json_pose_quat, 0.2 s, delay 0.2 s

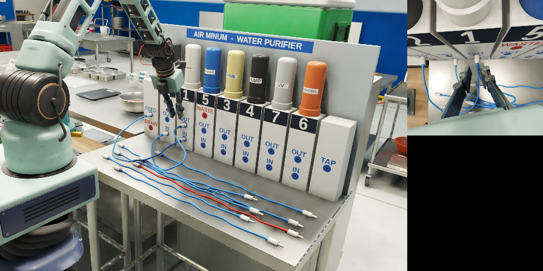R 635 139 167, 42 9 -90, 22 -97 1, 22. Base. Camera -316 -682 563, 76 55 -36, 60 -80 5
{"arm": {"position": [0.635, 0.139, 0.167], "rotation": [0.022, -0.969, -0.110, -0.220], "gripper": 0.022}, "base": [0.000, 0.000, 0.000]}

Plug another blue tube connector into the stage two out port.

{"arm": {"position": [0.621, 0.140, 0.169], "rotation": [0.056, -0.941, -0.257, -0.211]}}
